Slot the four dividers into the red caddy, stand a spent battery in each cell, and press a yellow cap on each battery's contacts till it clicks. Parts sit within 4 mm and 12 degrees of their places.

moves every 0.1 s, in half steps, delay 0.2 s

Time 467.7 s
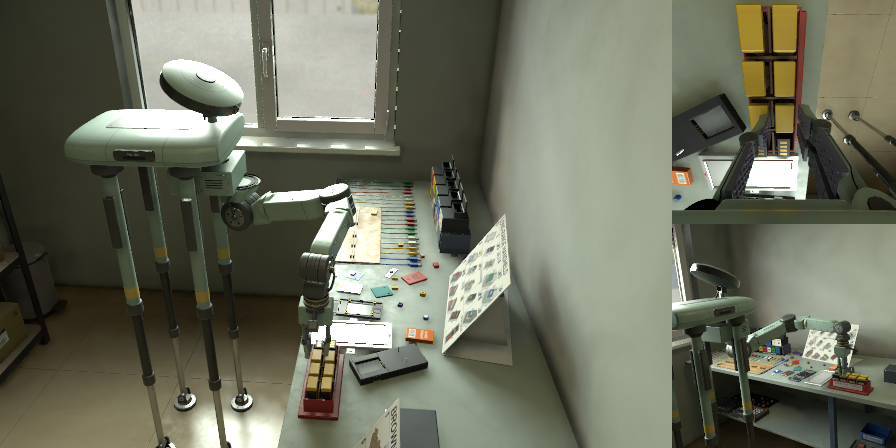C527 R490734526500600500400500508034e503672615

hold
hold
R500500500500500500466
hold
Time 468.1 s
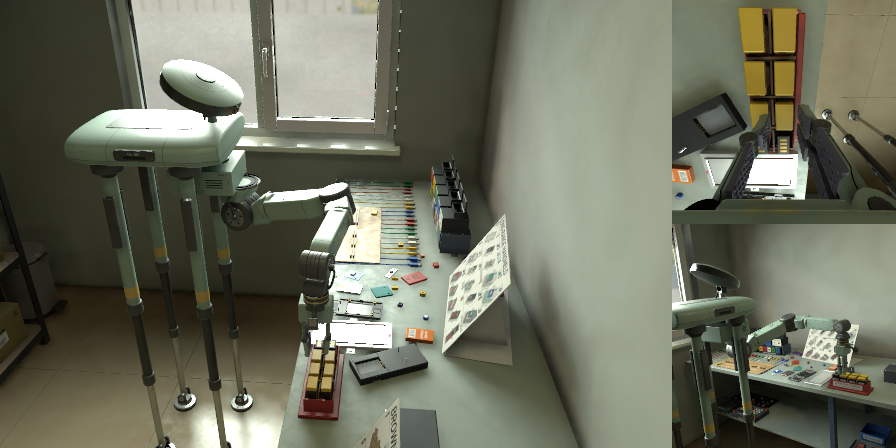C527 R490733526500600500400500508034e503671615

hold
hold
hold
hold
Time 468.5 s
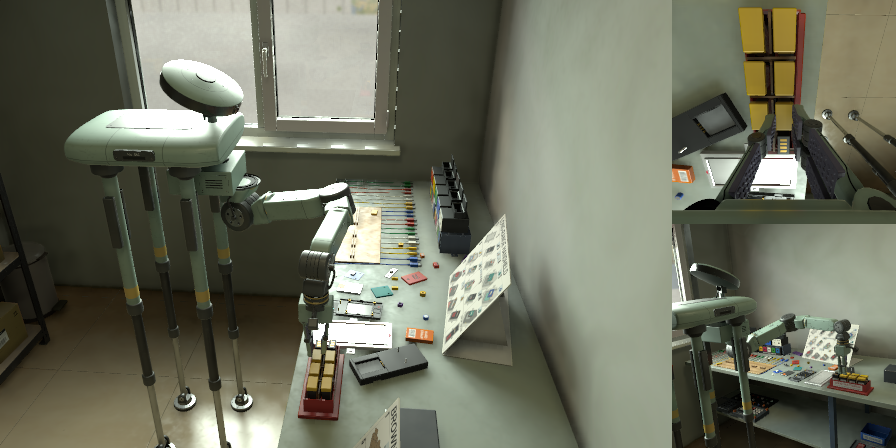C527 R490733526500600500400500508012e503671615

hold
hold
R500506500
R500516500
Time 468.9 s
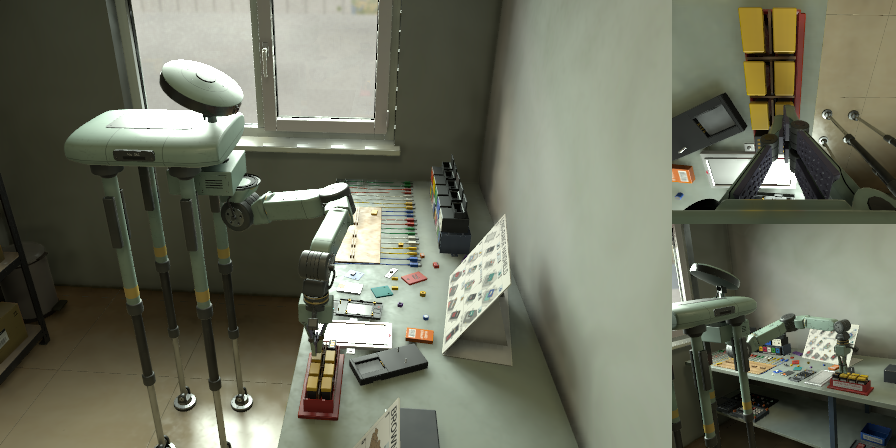C527 R490733526500600500400500508000e503671615

R500524500
R500526500
R500524500
R500534500
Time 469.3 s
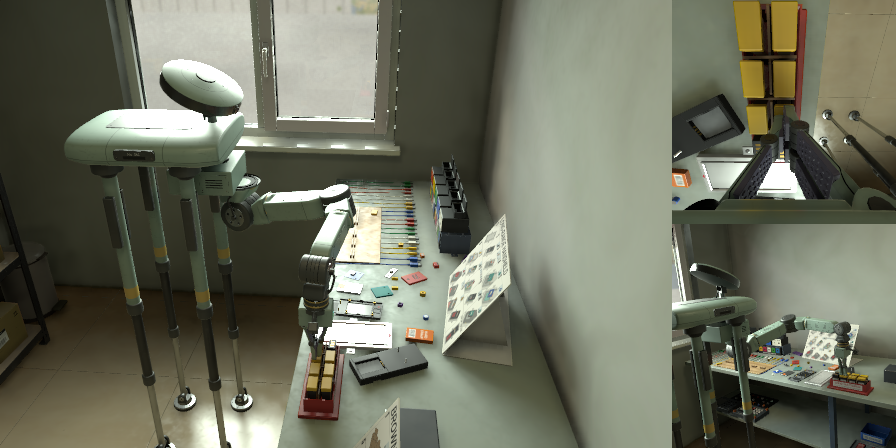C527 R490736526500600500400500508000e503673615

R500538500
hold
hold
R500518500
R501496504
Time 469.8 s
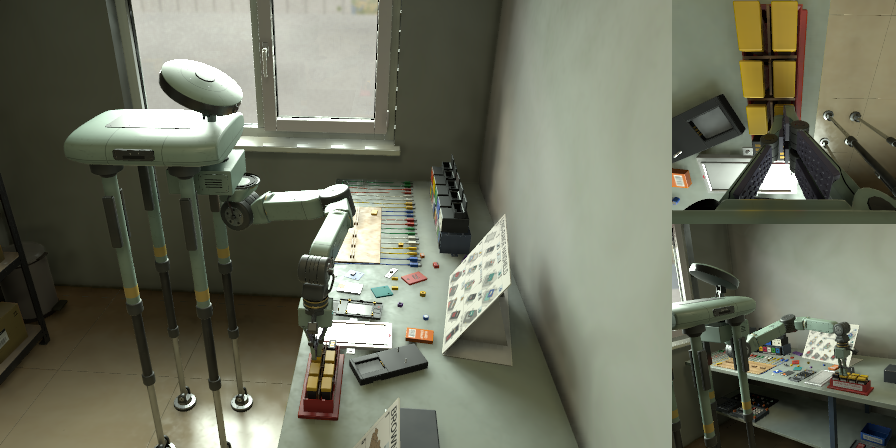C527 R490736526501600499400501508000e503673615

R506464526
R512438553500500500535
R520452589500502500500
R527486616
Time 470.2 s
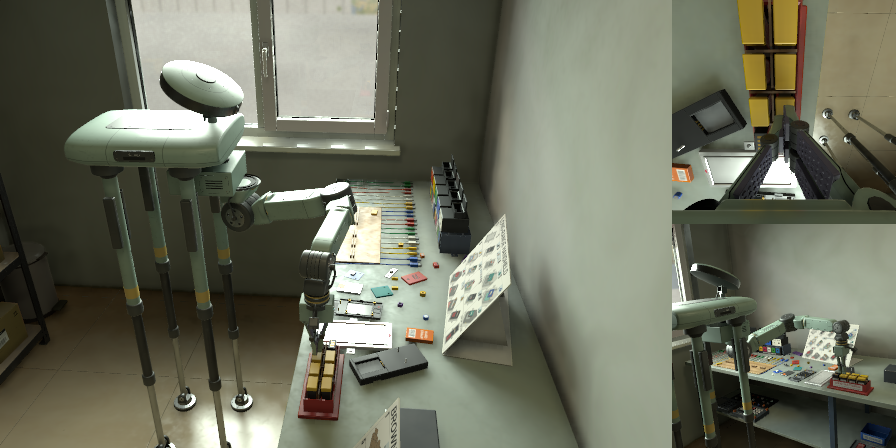C527 R491730531500600500400500508000e505669621

R531504632
R529506635501502502500
R528508631e509506632
R529508633503502501500e499510634
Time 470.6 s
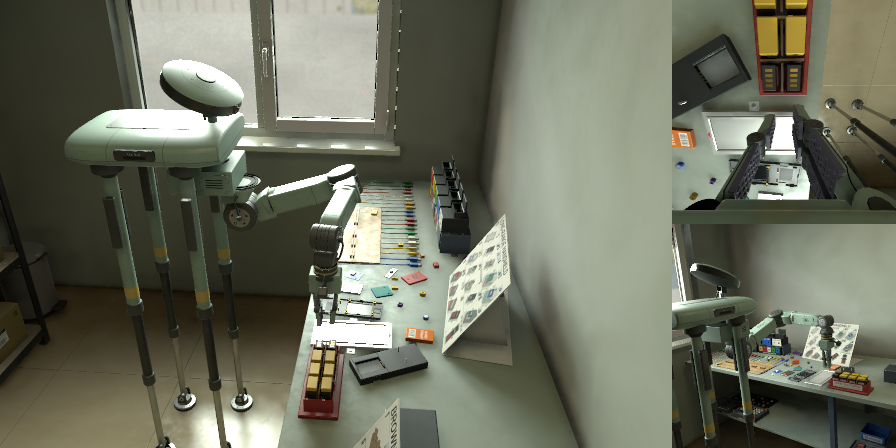C527 R497728558500600499400500509031e510666648

R529508633
R529508635503502501500
R528508631503504501500
R529508633
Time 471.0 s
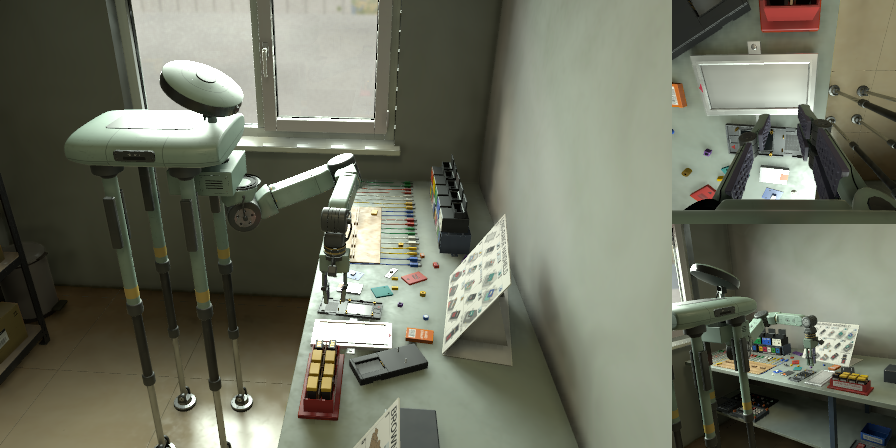C527 R504730590500600500401500511035e507668677

R528508631500502500500
R529506635500502500500
R530506630503502501500
R531508634503502501500
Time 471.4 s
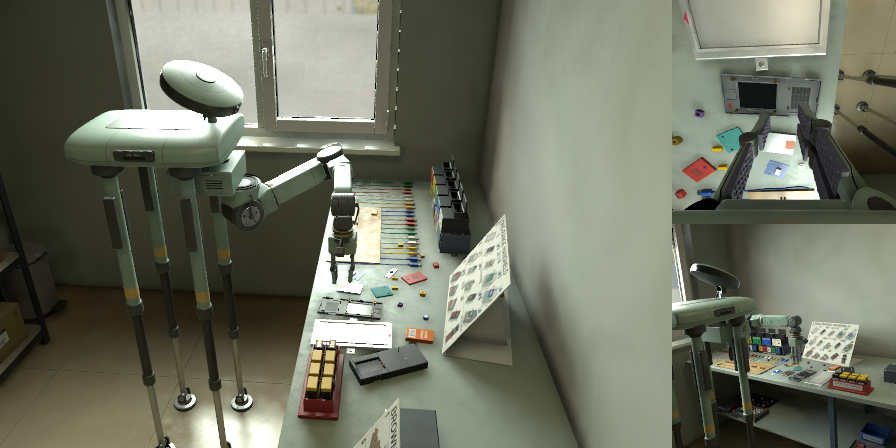C527 R509731614500600499401500513035e495672704

R531508632502504499500
R529508633
R527508629503502501500
R530508630503502501500
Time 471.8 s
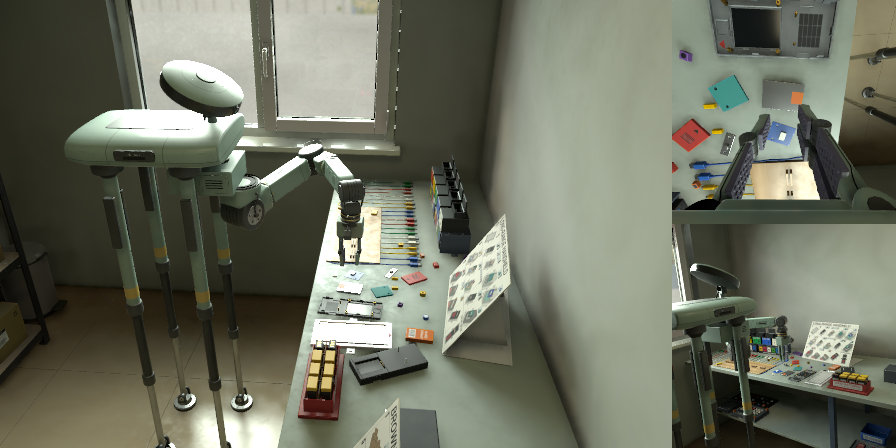C527 R515733643500600499401500515035e476678725

R531506634502504499500
R531506632
R531508632500502500500
R531508634503502501500
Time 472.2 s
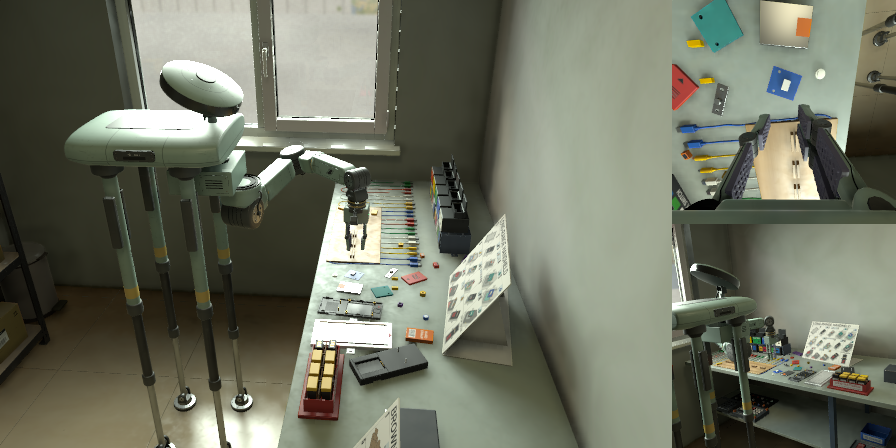C527 R521734671500600499401500517035e458684736

R530508630502502499500
R530506630502502499500
R530506630502502499500
R531508632502502499500
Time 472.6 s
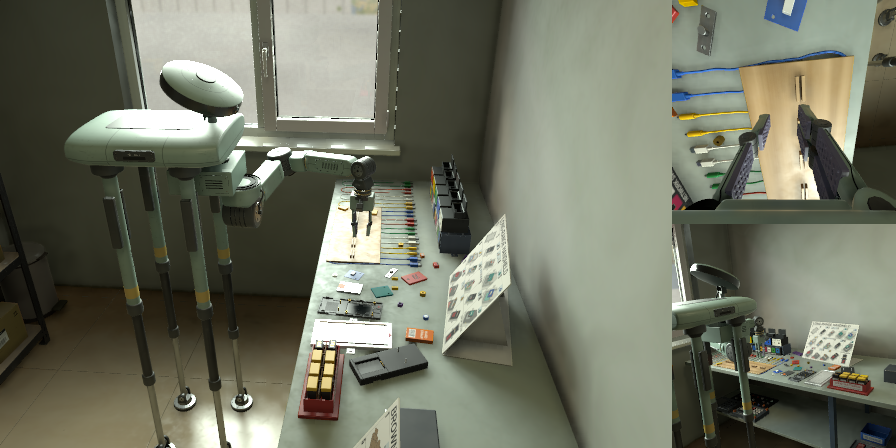C527 R527736699500600499402500519035e447687740

R531508632502502499500e491516504
R531506632502502499500e504512500
R533506633502502499500
R532508631502502499500
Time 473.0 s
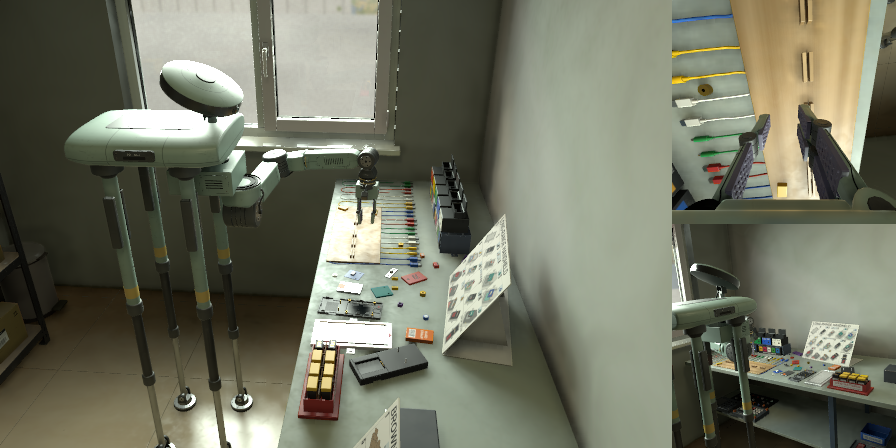C527 R533737728500600499402500520035e445690741

R532508629
R532508631504502499500
R532508629
R530510619
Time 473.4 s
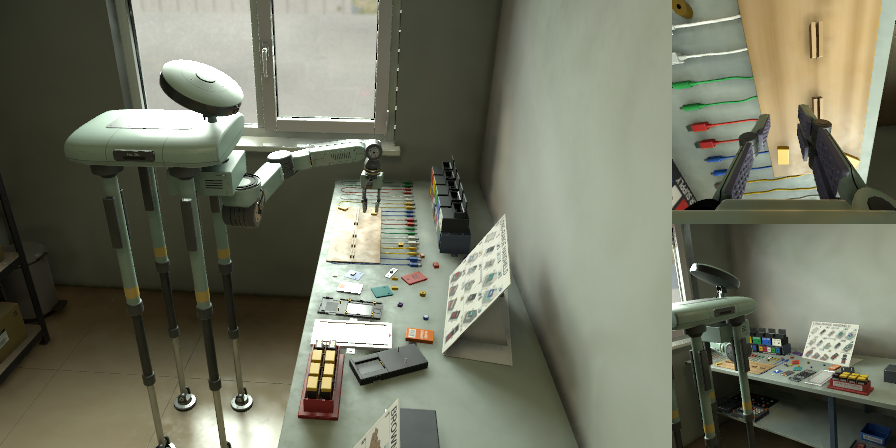C527 R539739756499600499402500522035e451690739

R527518597
R522526573
R514530542
R509526518
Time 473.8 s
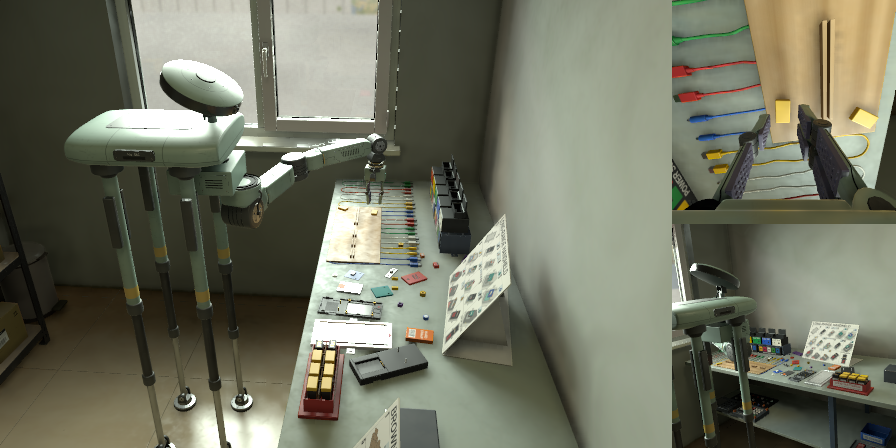C527 R543743778499600499402500522035e466690733

R506514504
hold
hold
hold
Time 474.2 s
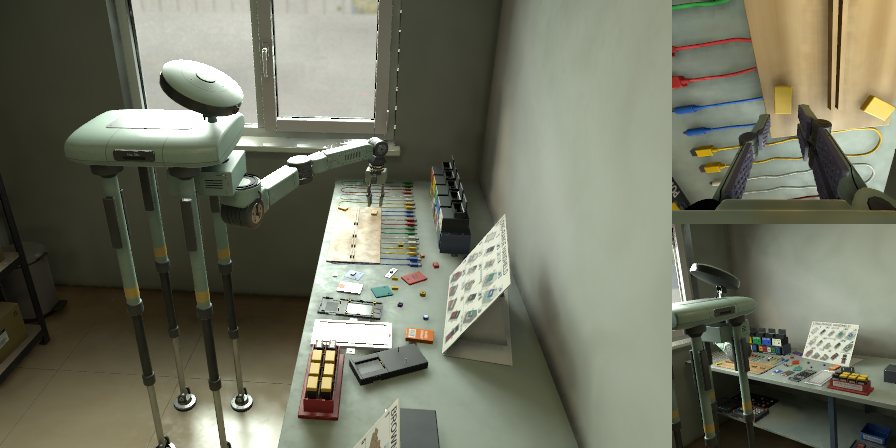C527 R544746780500600500402500522035e468692732

R502500499
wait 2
R499502487
R495506476
R495518476
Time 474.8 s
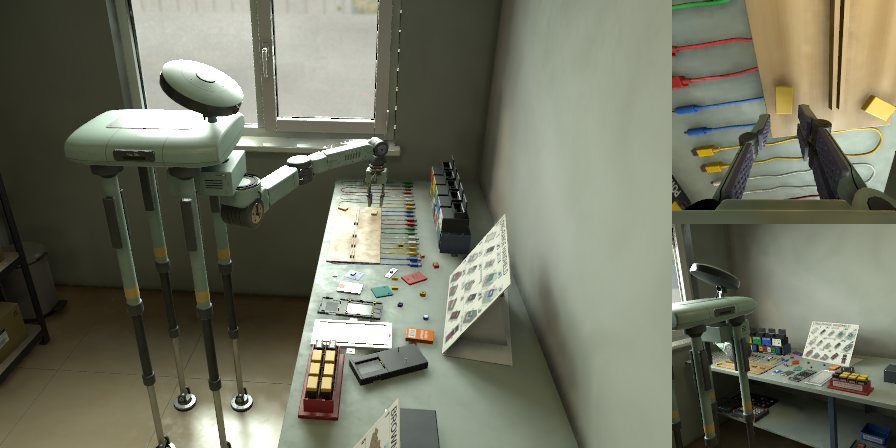C527 R544747779500600500402500522035e467692733

R495530483
R498530490
R499520496
hold
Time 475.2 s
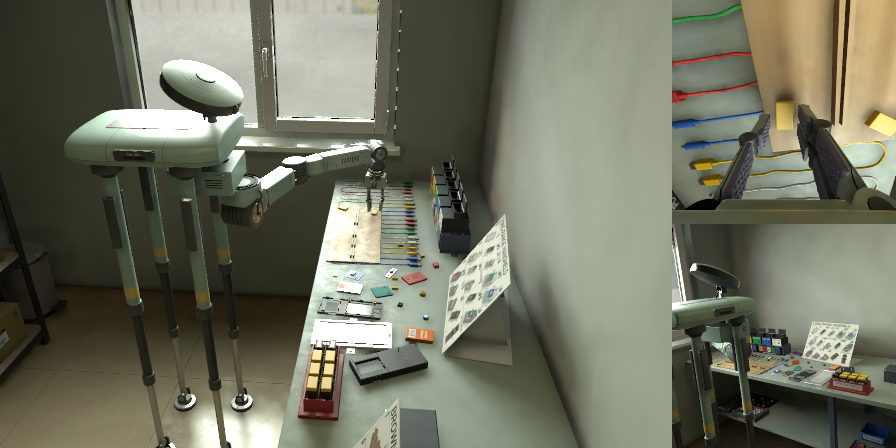C527 R543752775500600501402500522035e462695735

R500502500
R500500500500500500486
hold
R500500500
hold
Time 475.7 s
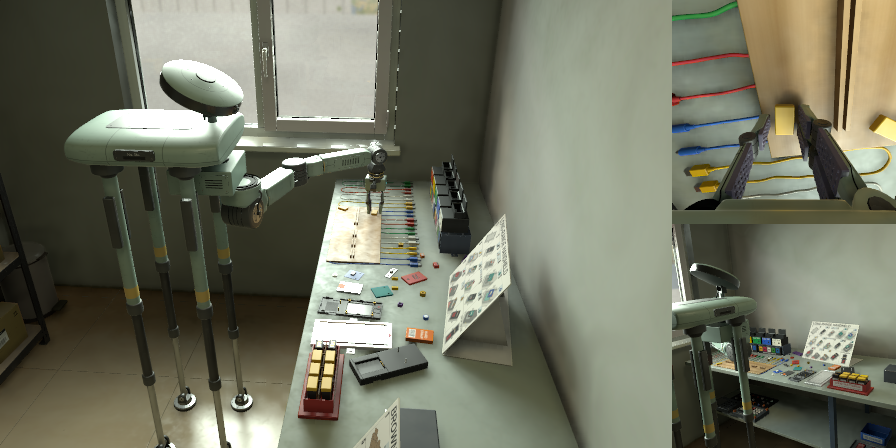C527 R543753775500600500402500522030e462695735

hold
hold
R500500500500500500496
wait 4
R500480500
R500460496
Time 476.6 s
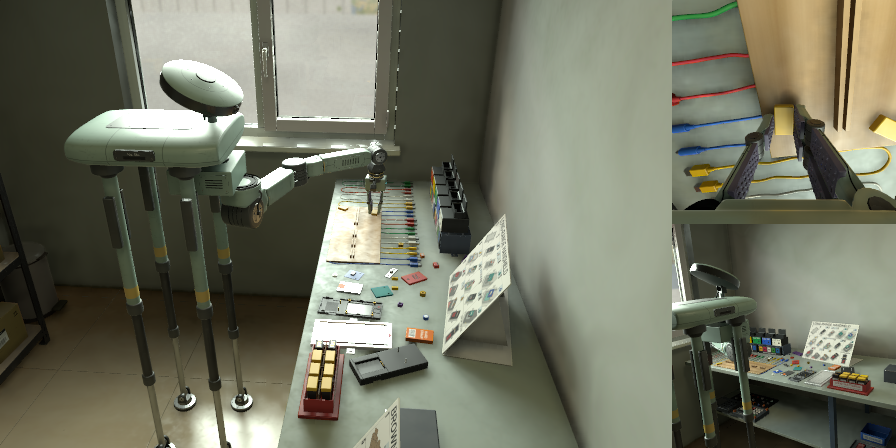C527 R543753775500600500402500522024e462695735

R495442470
R488438436
R481450402
R476474378498498501500
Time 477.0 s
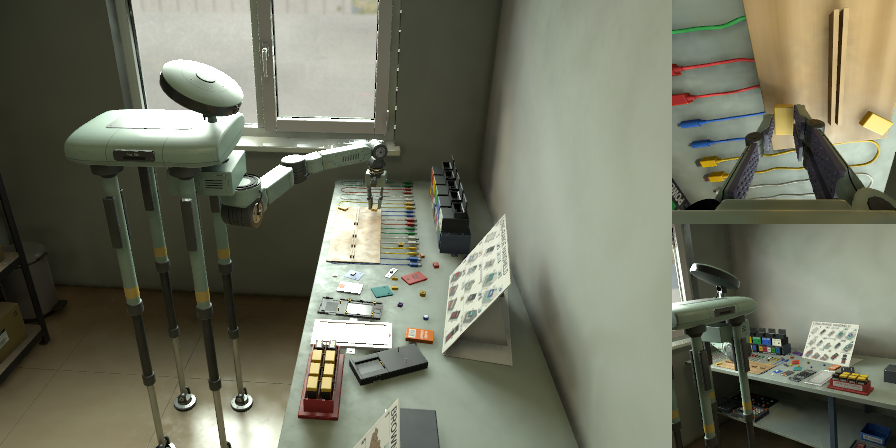C527 R543744771500600501402500522024e458690737

R475488370e452504515
R474490368496498501500e465506509
R474490368496498501500e481504505
R474490368496498501500
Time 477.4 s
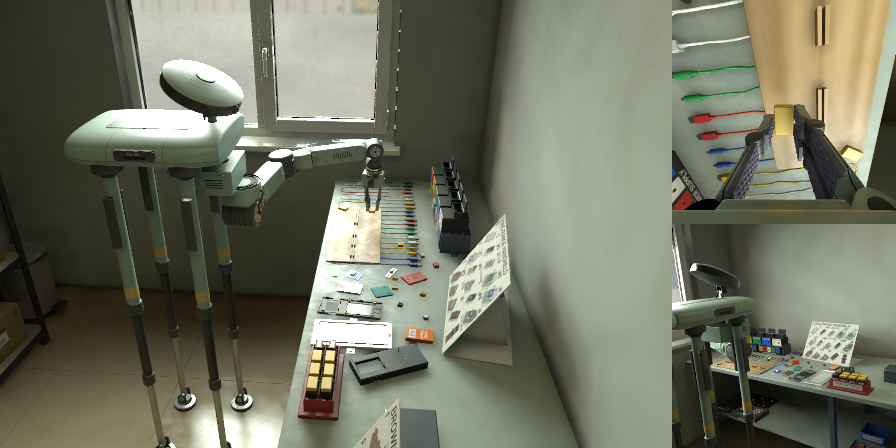C527 R538738745501600502402500521024e447689740

R473490367496498501500
R473492367498496501500
R475490366
R475490366498498501500
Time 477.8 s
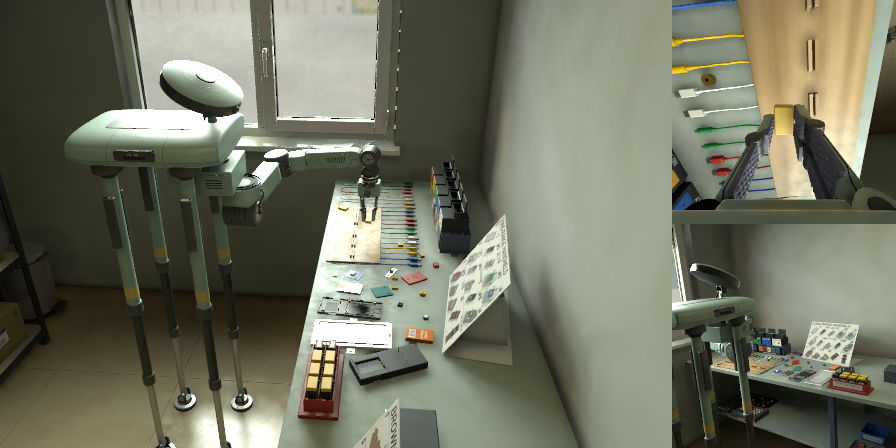C527 R532736717500600501402500519024e446688740

R474490364496498501500
R476490368496496501500
R476490368
R475490366498498501500
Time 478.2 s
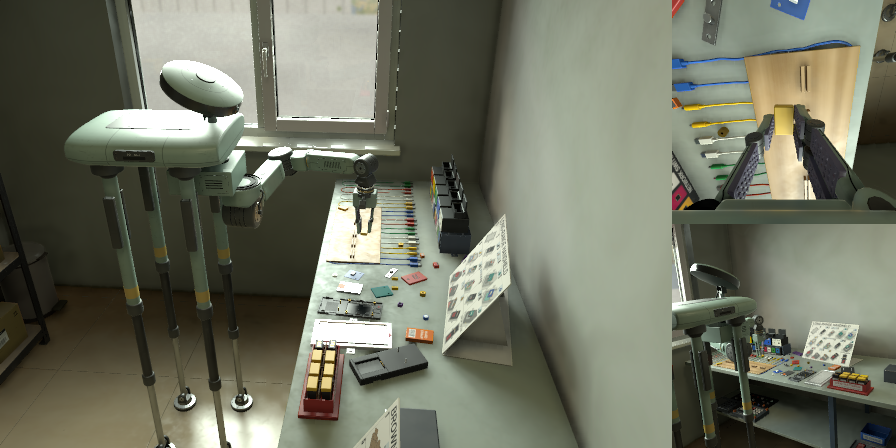C527 R527733689500600501401500517024e454685738

R475490366498498501500
R474490364498496501500
R473490367
R474490368498498501500
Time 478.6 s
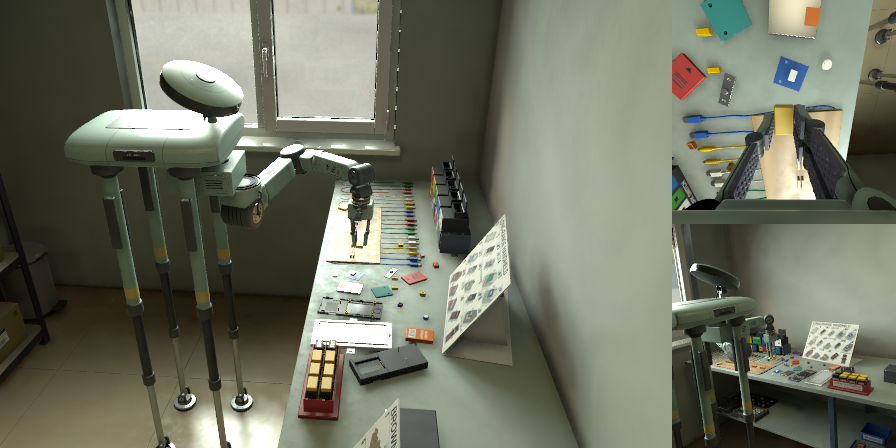C527 R522731660500600500401500515024e469679730

R475490366498498501500
R477490370500496500500
R476490368
R475488366498498501500
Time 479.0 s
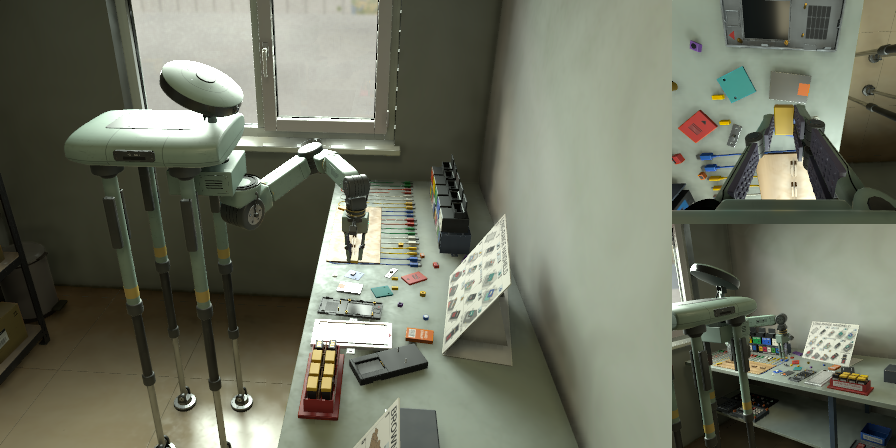C527 R516729632500600501401500513024e487673714

R474490368498498501500
R476490368497498499500
R475492366497498499500e551488379
R475494366
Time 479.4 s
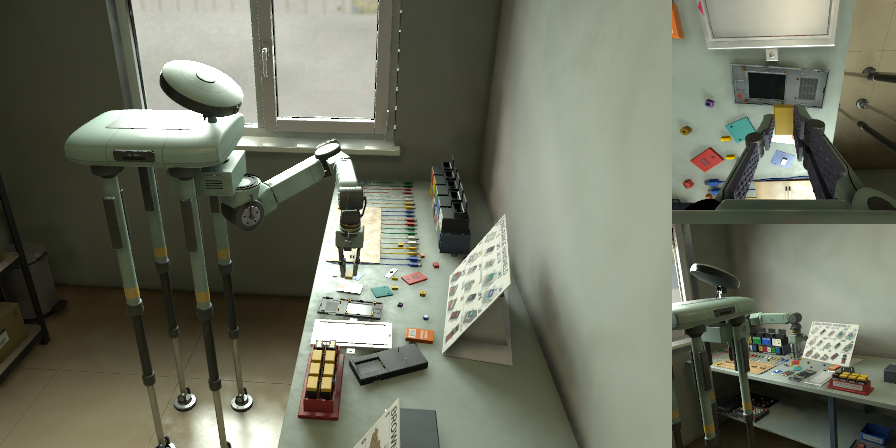C527 R511727604500600501401499511024e502667690

R476496368498498501500
R476498368
R475498372497498499500
R476500380
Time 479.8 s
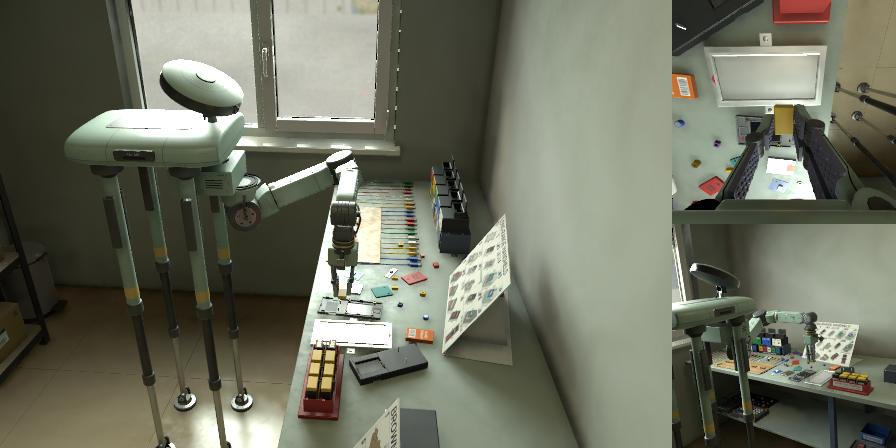C527 R506726575499600501400499509024e509665661

R480504394
R487510419
R493516449
R499518475
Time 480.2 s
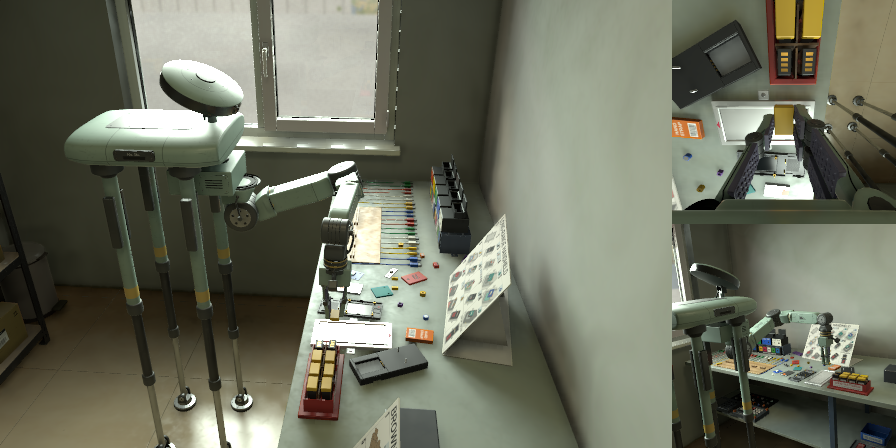C527 R501726551499600500400499509024e509666639

R502512493
R502504499
hold
hold
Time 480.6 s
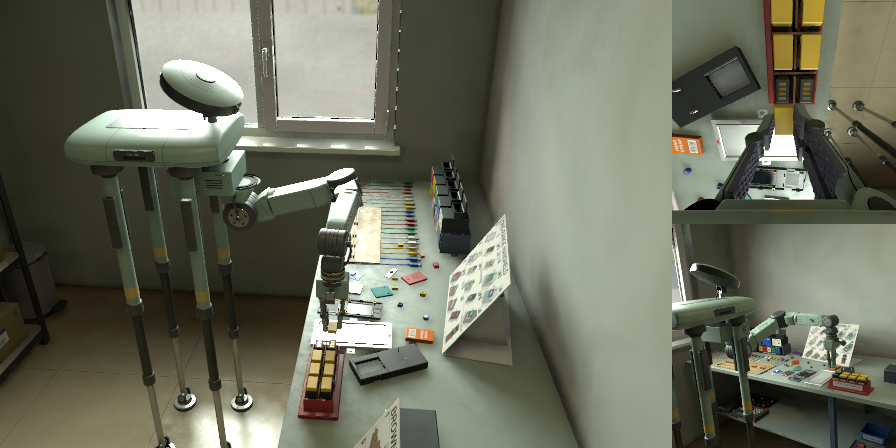C527 R500729546500600500400500509024e509668636

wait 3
R501502491502498499500
R499506481
R497510471
R498512467
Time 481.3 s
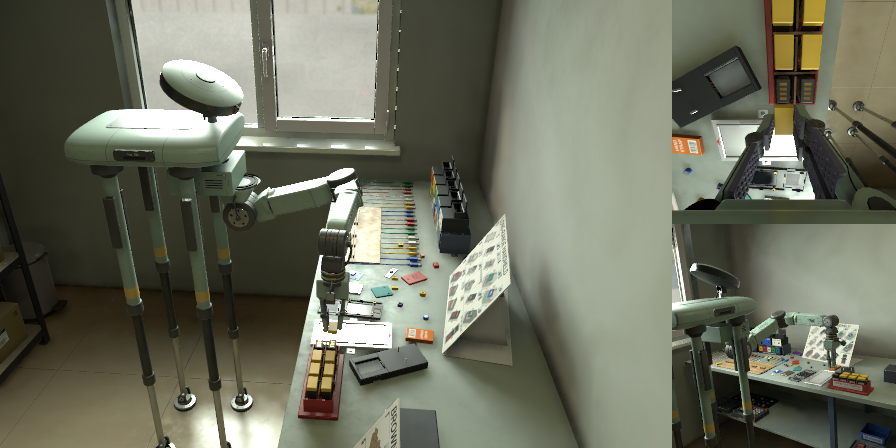C527 R500729545500600500400500508024e508668634

R500514472
R499516481
R500516489
R500514496
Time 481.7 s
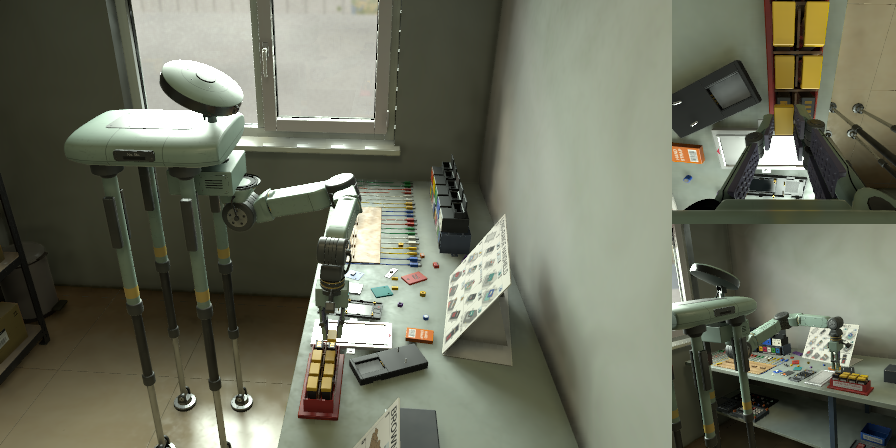C527 R500732539500600501400500508024e507670628

R500512500
R500510500
R500508500
R500506500
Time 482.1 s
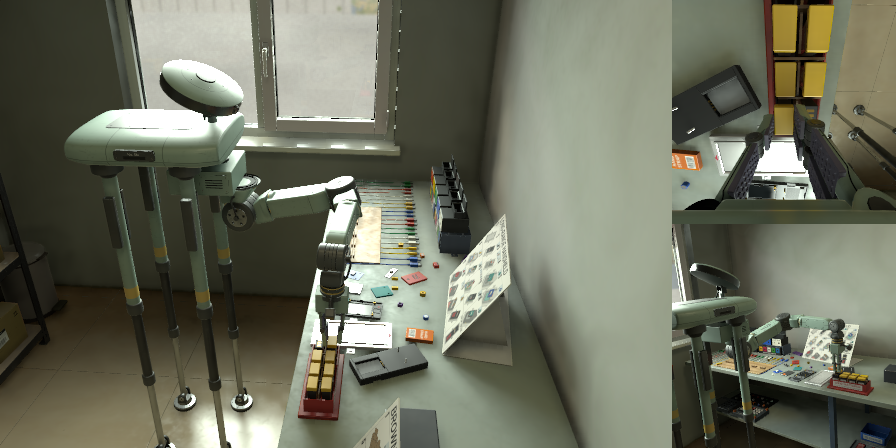C527 R500735538500600500400500508024e508671628

hold
hold
hold
R500500500500502500510
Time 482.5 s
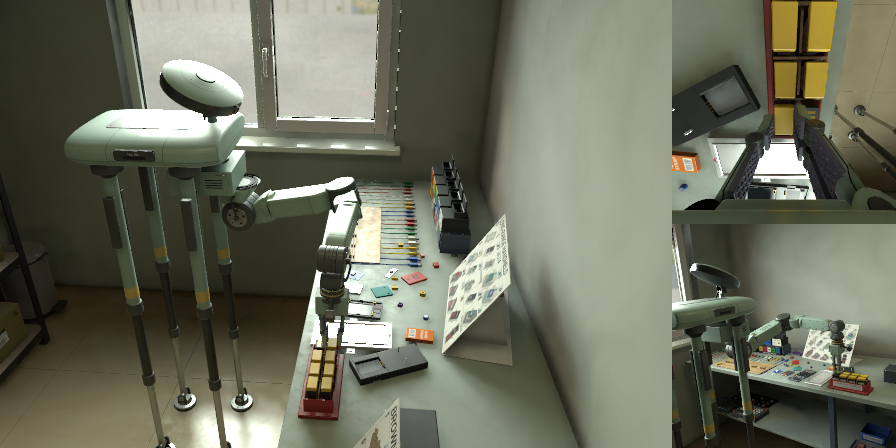C527 R500736538500600500400500508024e508672628

hold
R500500500500500500500
hold
hold
hold
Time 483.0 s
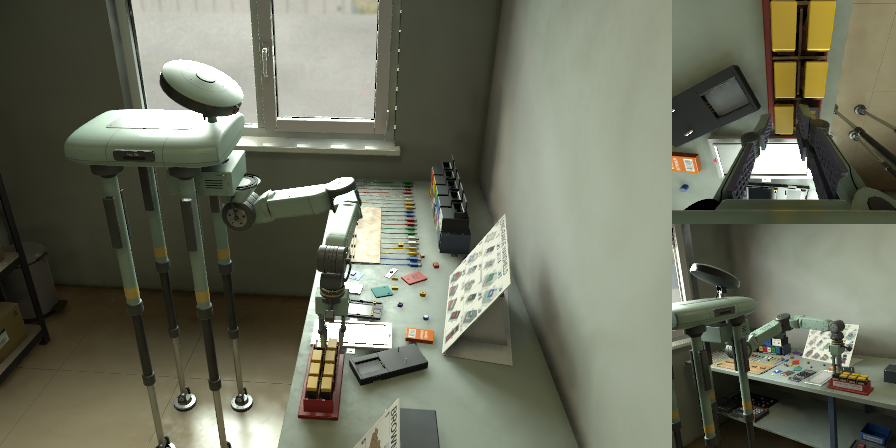C527 R500736538500600500400500508034e508672628

R500494500
R500484500
R500482500
R500490500
R501496502
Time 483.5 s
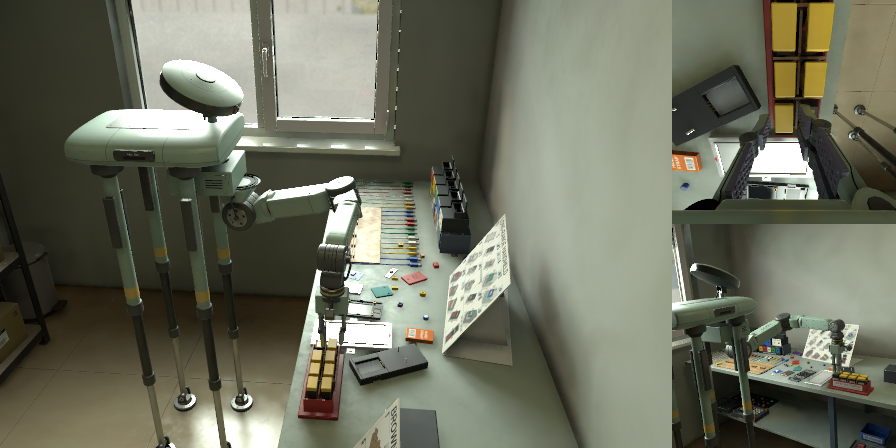C527 R500734538500600500400500509034e508671628

hold
R500500500500500500466
hold
R500500500
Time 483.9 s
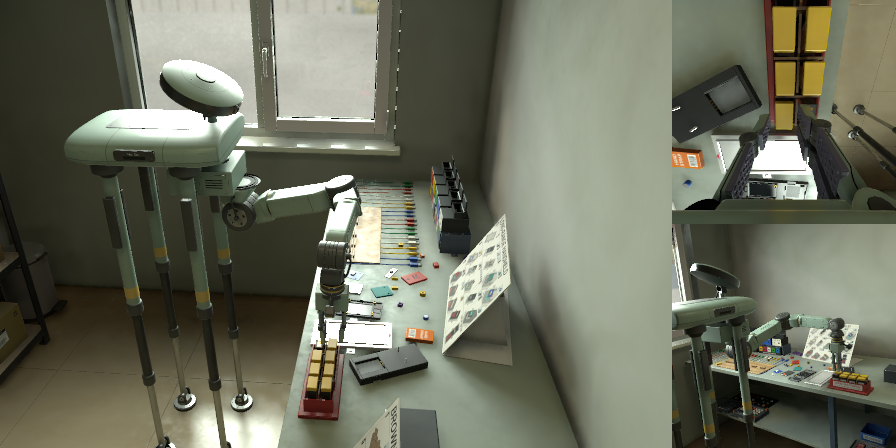C527 R500733538500600500400500508034e507670628

hold
hold
hold
hold
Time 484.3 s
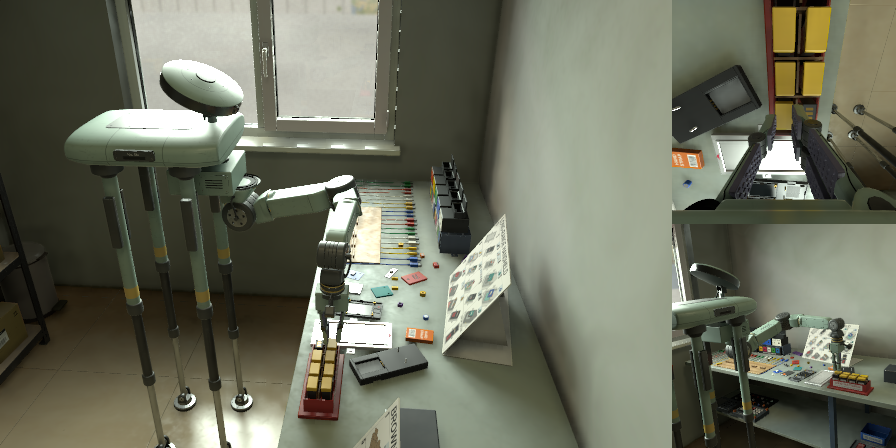C527 R500733538500600500400500508011e507670628

hold
R500506500
R500518500
R500526500
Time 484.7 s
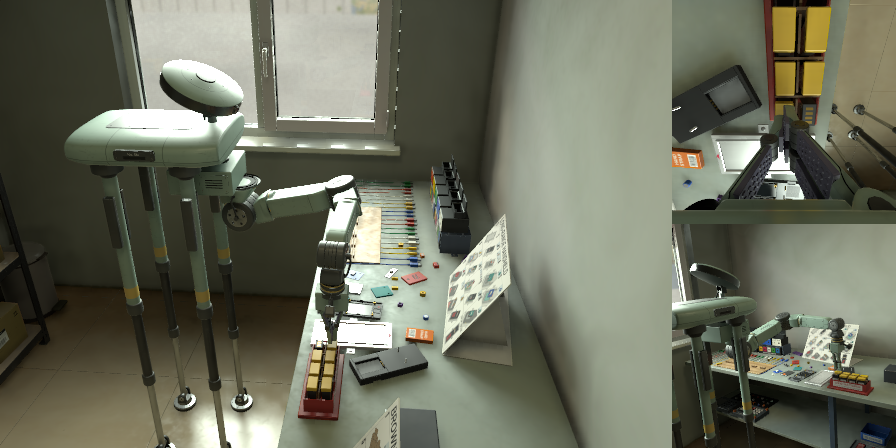C527 R500733538500600500400500508000e508670628

R500526500
R500524500
R500534500
R500538500
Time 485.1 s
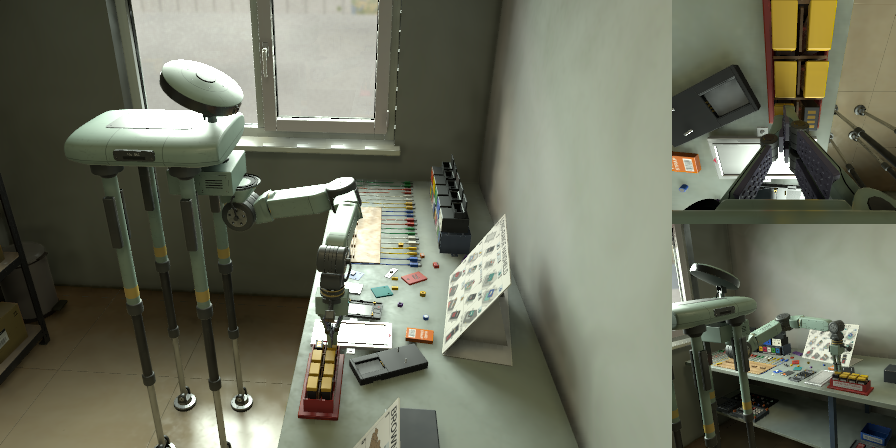C527 R500736538500600500400500508000e508672628

R500538500
hold
hold
R500518500
R501496504
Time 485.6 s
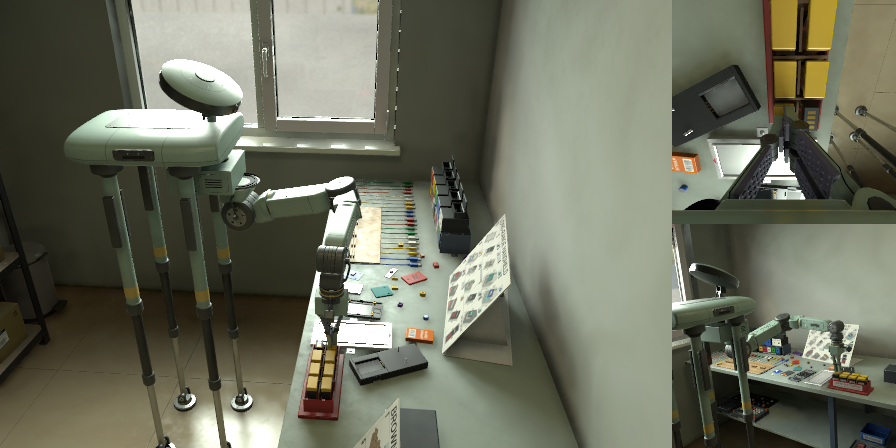C527 R500736538501600500400501508000e508672628

R502466521501498502500
R502438549500494500535
R501450585500492500500
R502486615500490500500
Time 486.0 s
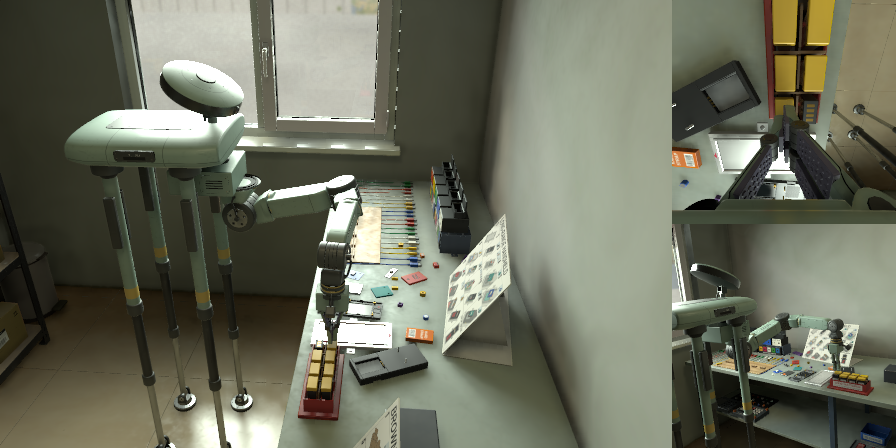C527 R500730543500600500400500506000e508668633

R504506630501488502500
R503508632501488502500e509526627
R503506628501486502500e502536626
R506508629503484501500e486522628
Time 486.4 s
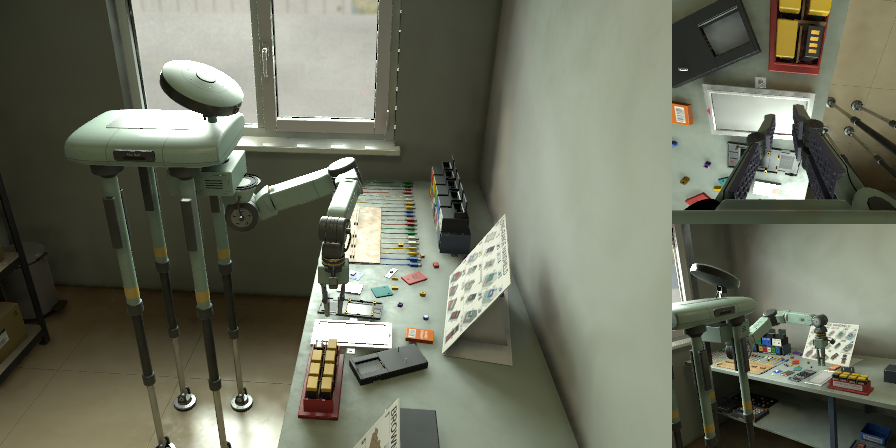C527 R500728569500600499400500498031e510667659

R505508633503484501500
R503508632503484501500
R503508632503484501500
R503508634503482501500
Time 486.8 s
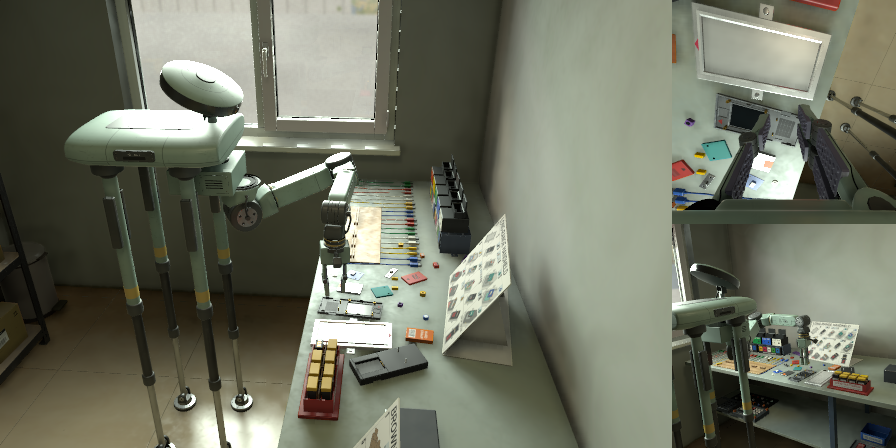C527 R501730597500600499401500487035e504671687

R504508630501482502500
R503508634500482500500e403512620
R504508630502482499500e395506606
R503508632503482501500
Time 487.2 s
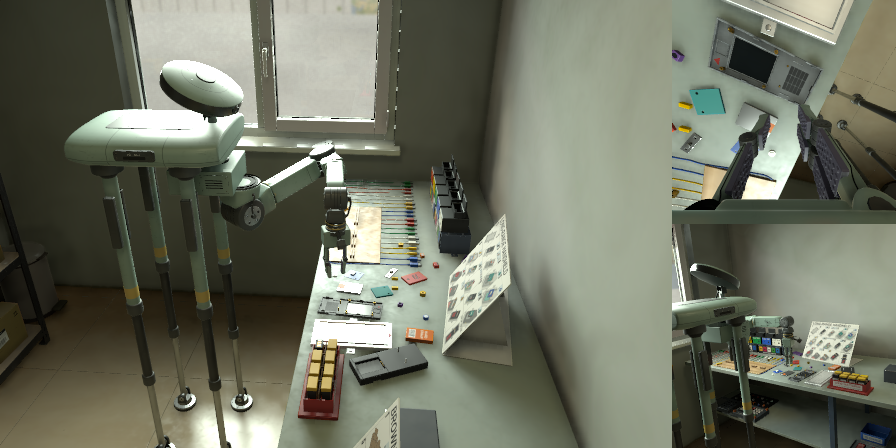C527 R502731625500600499403500474035e487674715

R503508632501482502500
R505506633501480502500
R505506631503480501500
R505508631502480499500
